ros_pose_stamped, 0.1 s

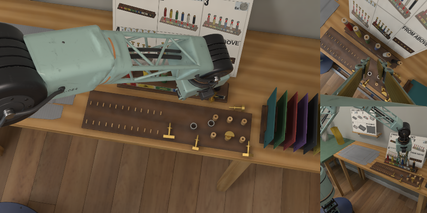R 695 -594 130, 15 12 -98, 63 -78 0, 30. Base. Camera 216 -661 1278, 33 11 -94, 31 -95 0
pose: {position: {x: 0.6949, y: -0.5939, z: 0.1296}, orientation: {x: -0.939, y: -0.331, z: -0.089, w: 0.030}}
gripper: {position: 0.0296}
base: {forward: 0.0000, left: 0.0000, turn_left: 0.000}

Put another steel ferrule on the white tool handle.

pose: {position: {x: 0.6639, y: -0.6124, z: 0.1038}, orientation: {x: -0.943, y: -0.332, z: 0.019, w: -0.008}}
